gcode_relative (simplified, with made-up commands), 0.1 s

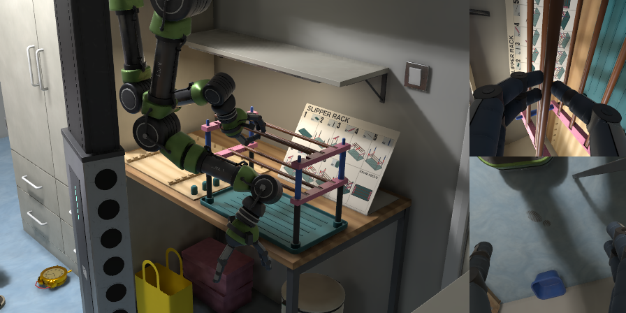R 152 -408 79, 0 0 -100, 100 0 0, 126, tips 0 -75 146, 12 74 147, -12 74 147. L 383 -71 317, 83 23 -50, -48 -13 -87, 7, tips 0 12 145, 12 -12 146, -12 -13 146. Base. Camera -502 -1652 1007, 42 82 -39, 89 -45 0

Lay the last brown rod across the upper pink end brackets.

T2 G91 G1 X-0.3 Y0.5 Z-4.8 A0.0 B0.0 C0.0 S0.0
